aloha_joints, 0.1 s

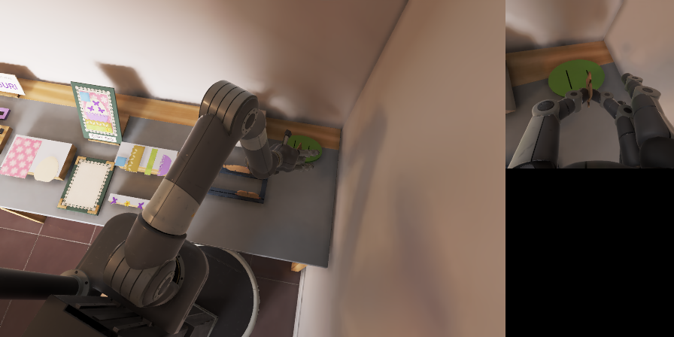R joints 4 63 -6 112 22 -43 88, 671 -147 116, 64 -26 -72, -13 -96 23, 0, tips 0 -12 174, 30 67 187, 0 7 177, -30 67 187. Torso joints 956. Base. Camera 114 -244 1308, 33 17 -93, 46 -89 0
[0.069, 1.102, -0.108, 1.948, 0.377, -0.756, 1.543, 0.00, 0.000, -0.012, 0.174, 0.030, 0.067, 0.187, 0.000, 0.007, 0.177, -0.030, 0.067, 0.187, 0.956, 0.000, 0.000, 0.000]

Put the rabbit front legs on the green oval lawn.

[0.193, 1.165, -0.067, 1.813, 0.097, -0.675, 1.519, 0.00, 0.000, 0.009, 0.163, 0.030, 0.067, 0.187, 0.000, -0.027, 0.156, -0.030, 0.067, 0.187, 0.956, 0.000, 0.000, 0.000]
